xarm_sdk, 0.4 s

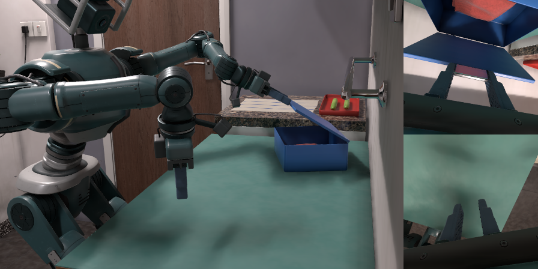R 471 -365 144, -7 20 -98, 41 -89 -21, 26. L 562 281 203, 82 27 -50, -32 95 0, 50. Base. Camera 800 -1139 469, -33 91 -25, 94 33 -4
right.set_servo_cartesian([470.6, -365.2, 143.7, -168.1, -1.1, 24.6])
right.set_gripper_position(203)
left.set_servo_cartesian([562.2, 280.6, 203.0, -179.7, 60.2, -161.2])
left.set_gripper_position(386)
base.move(0.0, 0.0, 0.0)

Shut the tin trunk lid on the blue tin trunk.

right.set_servo_cartesian([470.8, -365.0, 143.5, -168.1, -1.1, 24.6])
left.set_servo_cartesian([535.3, 271.4, 130.7, -178.4, 52.5, -160.1])
left.set_gripper_position(339)
base.move(0.1, 0.0, 0.0)
